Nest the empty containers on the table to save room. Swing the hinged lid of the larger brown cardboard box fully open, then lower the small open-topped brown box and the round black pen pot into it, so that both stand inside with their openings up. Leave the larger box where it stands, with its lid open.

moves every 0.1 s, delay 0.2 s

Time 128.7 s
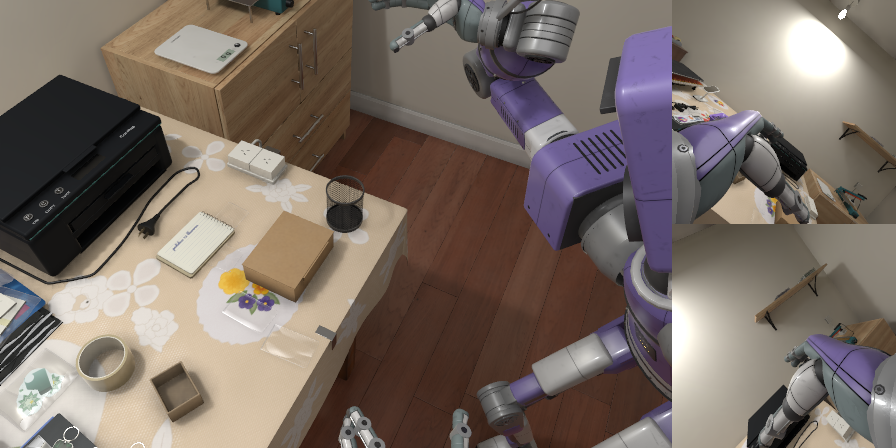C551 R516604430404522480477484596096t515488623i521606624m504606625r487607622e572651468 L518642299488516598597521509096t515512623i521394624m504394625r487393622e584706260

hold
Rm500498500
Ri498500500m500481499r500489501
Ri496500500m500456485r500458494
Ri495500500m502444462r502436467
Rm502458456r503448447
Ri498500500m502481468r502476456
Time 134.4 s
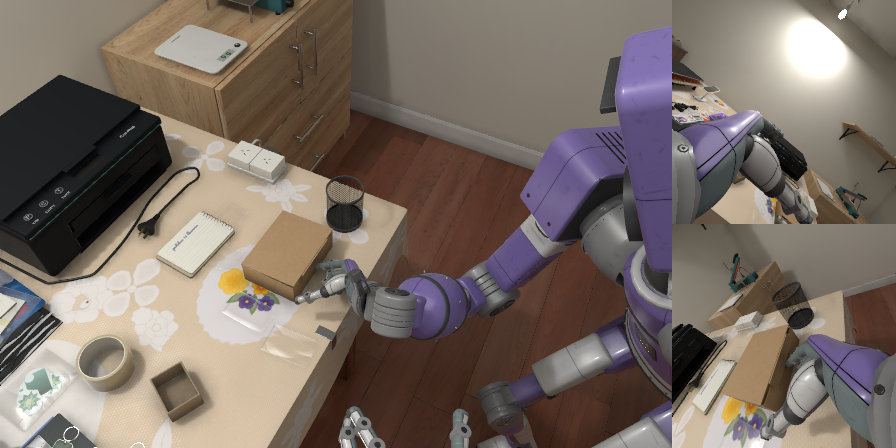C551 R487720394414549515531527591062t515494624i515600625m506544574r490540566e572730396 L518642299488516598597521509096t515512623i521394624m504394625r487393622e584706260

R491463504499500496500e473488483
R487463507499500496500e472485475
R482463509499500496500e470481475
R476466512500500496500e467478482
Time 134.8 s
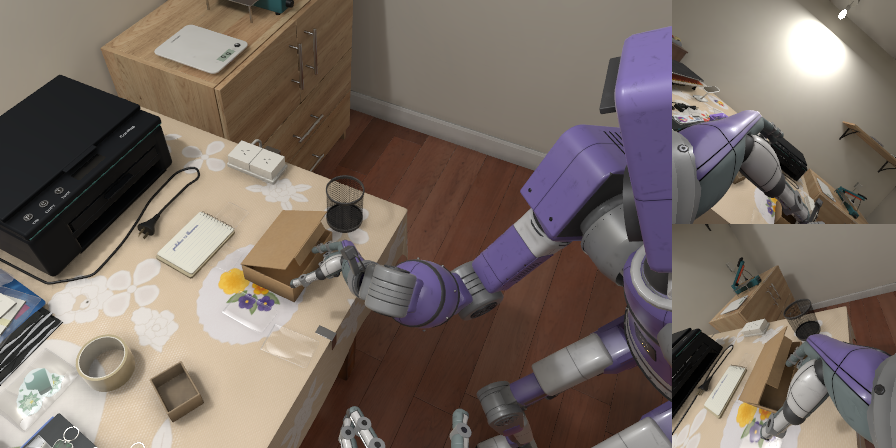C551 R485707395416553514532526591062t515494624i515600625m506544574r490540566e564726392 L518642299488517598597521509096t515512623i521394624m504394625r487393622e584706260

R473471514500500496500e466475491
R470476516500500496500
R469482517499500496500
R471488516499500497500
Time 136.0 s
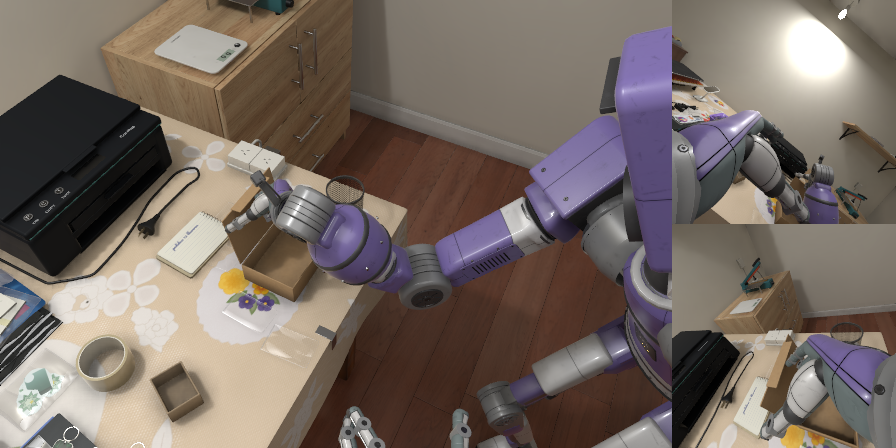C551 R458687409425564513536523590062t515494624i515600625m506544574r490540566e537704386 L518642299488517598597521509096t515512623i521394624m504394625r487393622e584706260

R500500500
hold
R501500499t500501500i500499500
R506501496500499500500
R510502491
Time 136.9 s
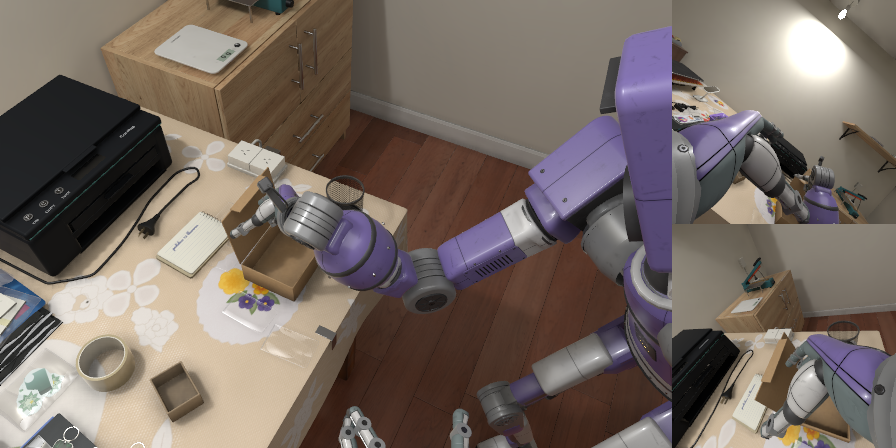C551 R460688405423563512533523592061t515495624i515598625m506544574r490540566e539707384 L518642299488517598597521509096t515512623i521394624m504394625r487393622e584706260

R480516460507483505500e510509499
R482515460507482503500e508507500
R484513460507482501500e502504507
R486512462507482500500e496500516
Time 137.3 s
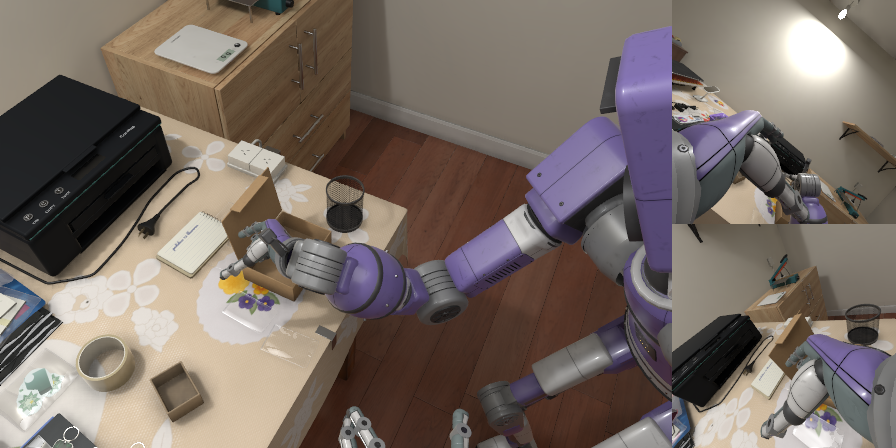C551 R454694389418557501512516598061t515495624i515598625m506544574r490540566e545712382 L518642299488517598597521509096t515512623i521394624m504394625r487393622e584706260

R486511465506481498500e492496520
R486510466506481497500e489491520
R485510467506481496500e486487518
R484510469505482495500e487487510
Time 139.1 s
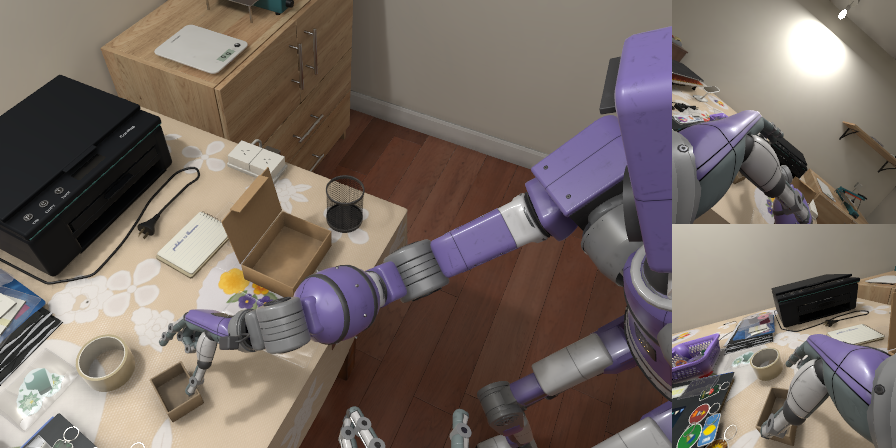C551 R434709346442571459442500581061t515495624i515598625m506544574r490540566e534701387 L518642299488516598597521509096t515512623i521394624m504394625r487393622e584706260

R493530494
R493528494
R494521496
R496515497
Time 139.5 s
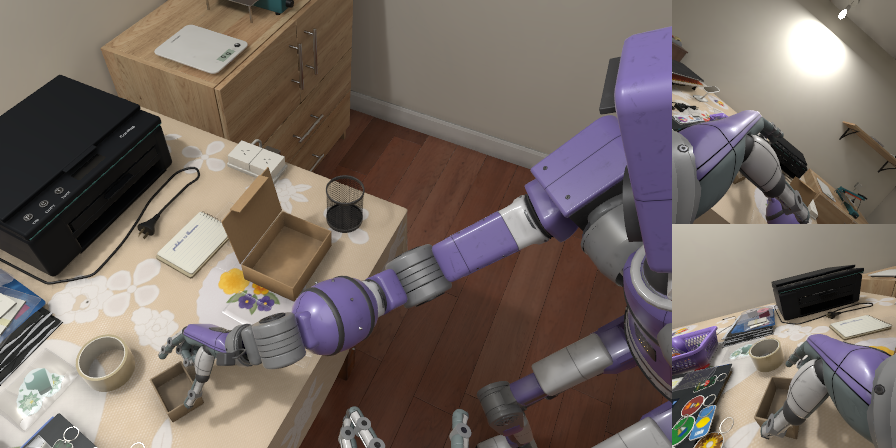C551 R432721344442571459442500581061t515495624i515598625m506544574r490540566e536702384 L518642299488517598597521509096t515512623i521394624m504394625r487393622e584706260

R498507499
hold
hold
Rt500504500i500497500
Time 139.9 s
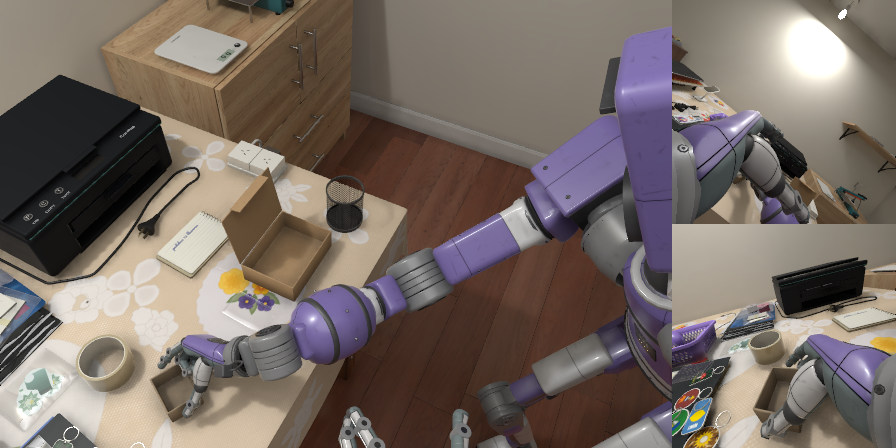C551 R431725343442571459442500581061t515495624i515598625m506544574r490540566e536702383 L518642299488517598597521509096t515512623i521394624m504394625r487393622e584706260

R500500500t500506500i500495500
Rt500506500i500495500
Rt500506500i500495500
Rt500506500i500495500
Rt500506500i500495500
Rt500502500i500499500
Rt500506501i500494501m500500499r500500499
Rt500508501i501492501m500500497r500500497
Rt500508500
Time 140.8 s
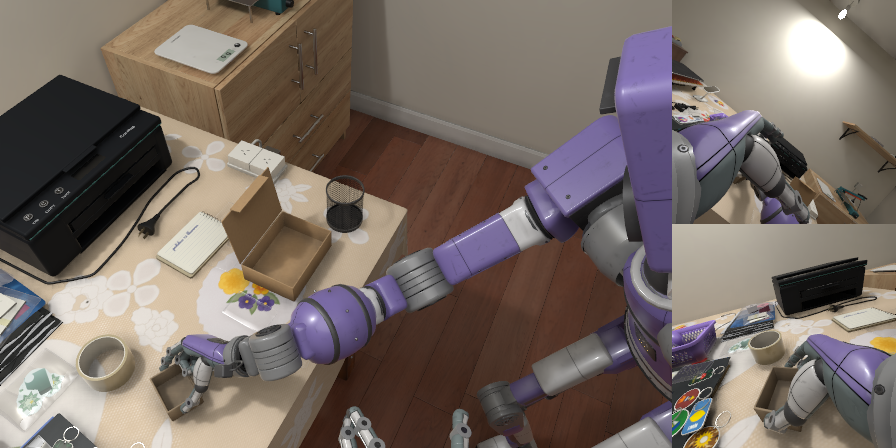C551 R431725343442571459442500581048t515504624i515591625m506544574r490540566e536702383 L518642299488516598597521509096t515512623i521394624m504394625r487393622e584706260

Ri500492500m500500497r500500497
Rm500500497r500500497
Rm500500497
R500499500m500500497r500500497
R500492501500499500500
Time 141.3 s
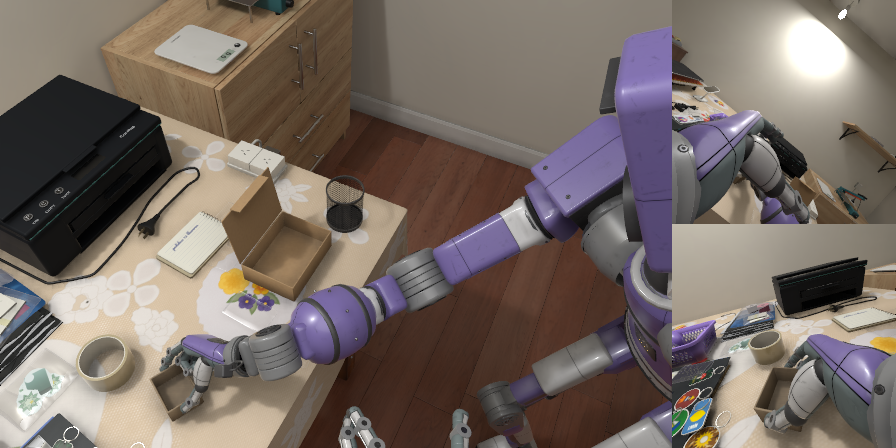C551 R431725343442571459442500581047t515504624i515590625m506544570r490540561e536702383 L518642299488516598597521509096t515512623i521394624m504394625r487393622e584706260

R502483504500498500500m501500497r500501498e497498509
R508478514500495500500e500504523
R514477525500491500500e505510537
R521481536500487499500m500501499r500501499
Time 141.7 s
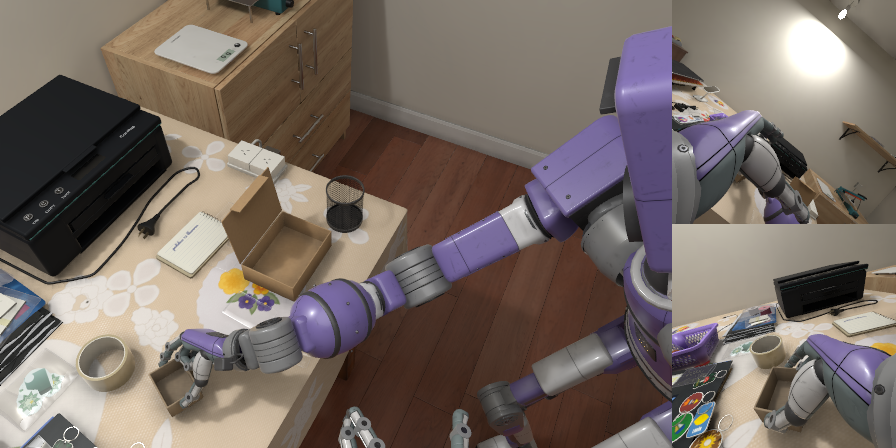C551 R431720344443571458440500580047t515504624i515590625m506544566r490541559e535702384 L518642299488516598597521509096t515512623i521394624m504394625r487393622e584706260

R527484543500484499500
R530485545500484500500
R531486544500486500500
R533487545500488500500e525498560
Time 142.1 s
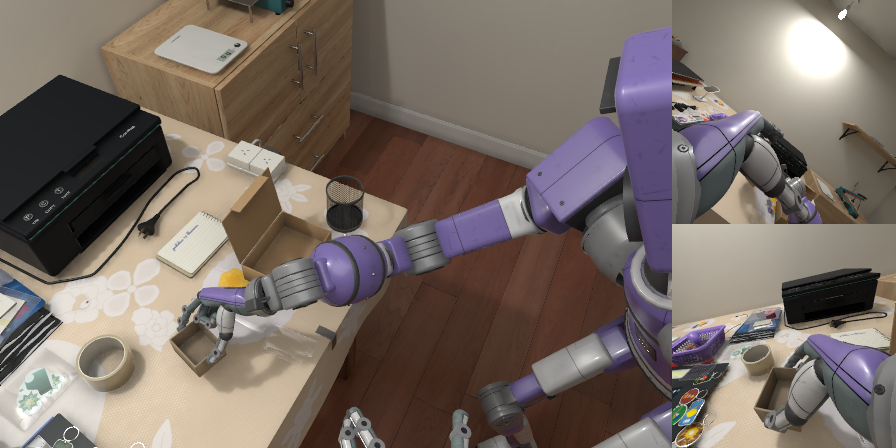C551 R441712360453571448426500567048t515504624i515590625m507545565r490542558e539707404 L518642299488516598597521509096t515512623i521394624m504394625r487393622e584706260

R534489546500489500500
R533492546500491500500
R532494546499492499500
R531497547499494499500
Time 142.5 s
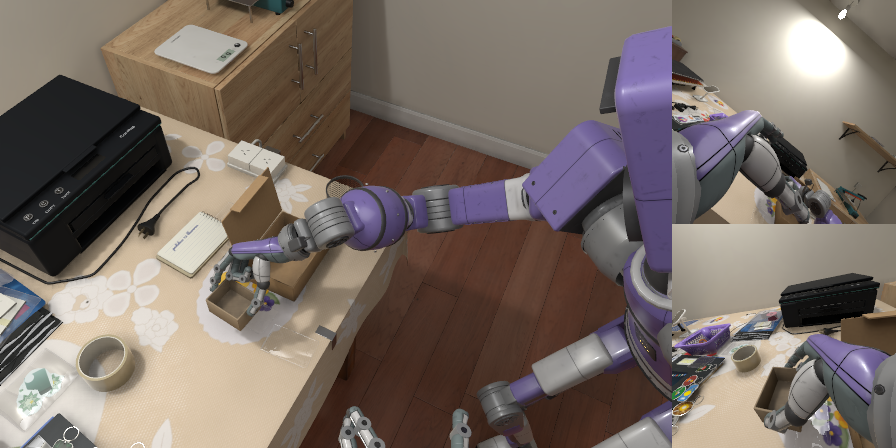C551 R455706379462571441416499554048t515504624i515590625m507545565r490542558e550707429 L518642299488516598597521509096t515512623i521394624m504394625r487393622e584706260

R529499546500496500500
R525501541500497500500
R520502534
R513503523500499499500
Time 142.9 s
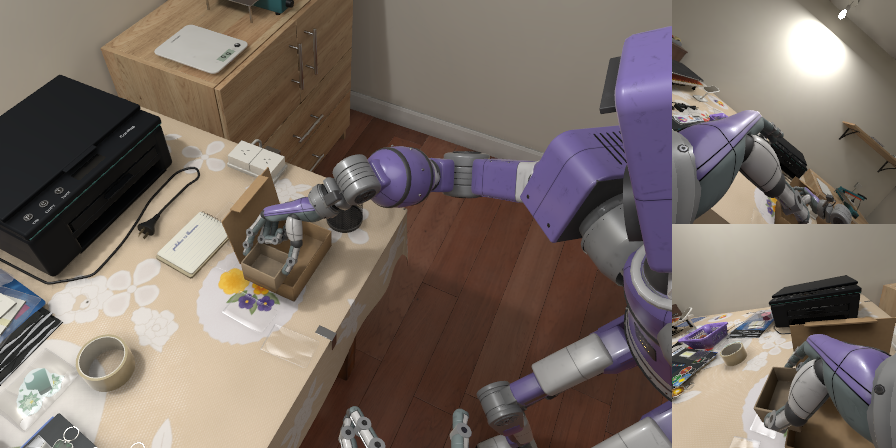C551 R470705400467571437411500547048t515504624i515590625m507545565r490542558e570701452 L518642299488516598597521509096t515512623i521394624m504394625r487393622e584706260

R507502513
R503501506
hold
hold
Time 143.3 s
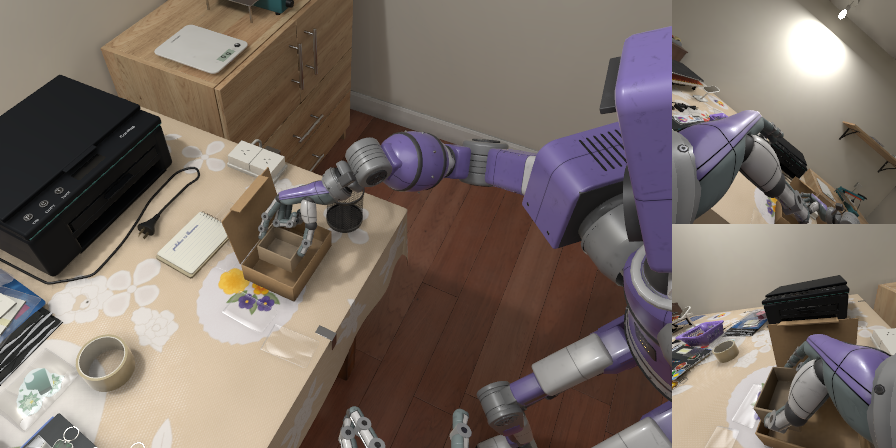C551 R473706407468571437411500546048t515504624i515590625m507545565r490542558e575700455 L518642299488516598597521509096t515512623i521394624m504394625r487393622e584706260

R500500500
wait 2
R495510501
R490521500
R489526499
R492525498500500501500
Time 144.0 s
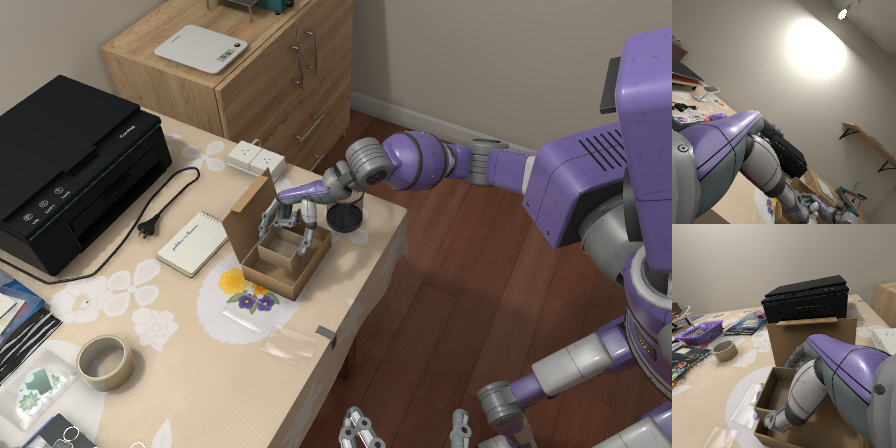C551 R473708407468571437411500546048t515504624i515590625m507545565r490542558e575700455 L518642299488516598597521509096t515512623i521394624m504394625r487393622e584706260

R495523497
R498520497
R499515498
R500511499t500506500i501495500
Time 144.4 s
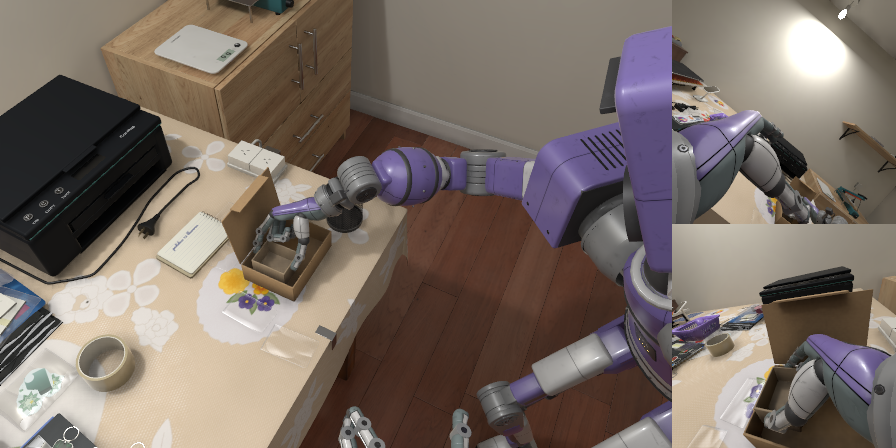C551 R469718407468571437411500545048t515504624i515590625m507545565r490542558e575705451 L518642299488517598597521509096t515512623i521394624m504394625r487393622e584706260

Rt500502500i500498500
Rt500499500i500501500
R500500500t500498500i500501500
Rt500498500i500502500
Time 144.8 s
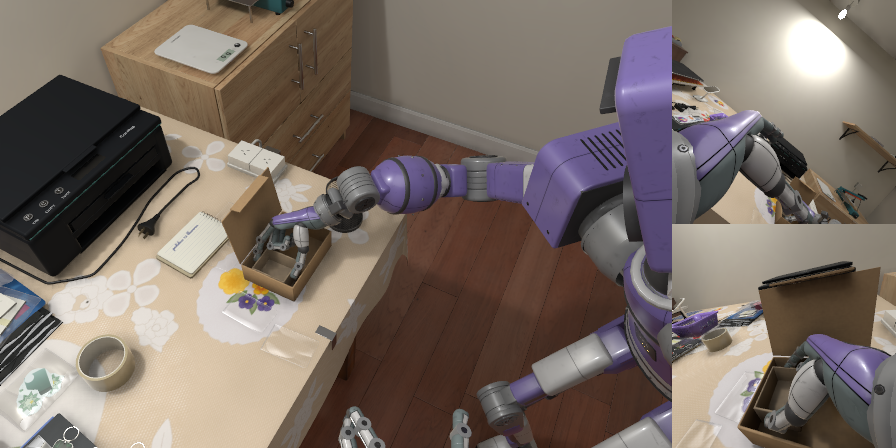C551 R469723406468571437411500546048t515504624i515590625m507545565r490542558e576707450 L518642299488517598597521509096t515512623i521394624m504394625r487393622e584706260

Rt500498500i500502500
Rt500498500i500502500
Rt500498500i500501500m500499503r500499503
Rm500499505r500499504
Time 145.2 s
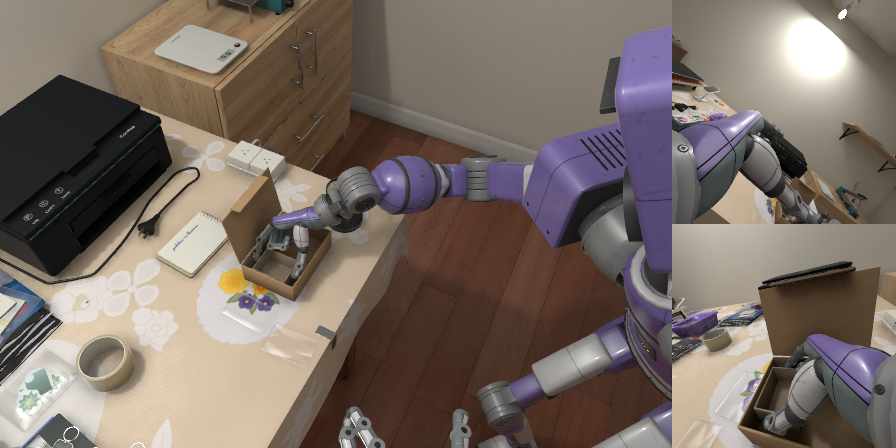C551 R469723406468571437411500546053t515501624i515593625m507545565r490542558e576707450 L518642299488516598597521509096t515512623i521394624m504394625r487393622e584706260

Rm500499505r500499505
Rm500500505r500499504
Rm500500504r500499504
hold
R500499500m499500502
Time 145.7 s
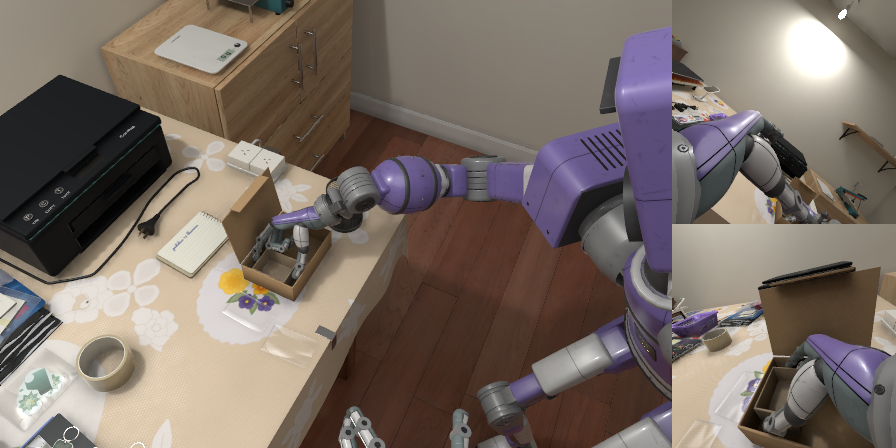C551 R469723406468571437411500546053t515500624i515593625m507543571r490540563e576707450 L518642299488516598597521509096t515512623i521394624m504394625r487393622e584706260

R500495500r500500501
R500488500
R503479499
R508472501500501500500
